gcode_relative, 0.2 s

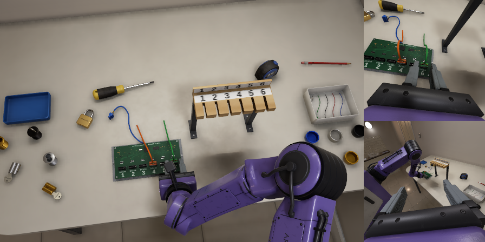R 426 13 432, -12 94 -31, 99 11 -4, 94. L 331 582 47, 59 47 -65, 62 -78 0, 30. Camera 107 440 989, 35 19 -92, 52 -86 2

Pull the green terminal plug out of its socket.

T2 G91 G1 X3.3 Y2.9 Z-8.7
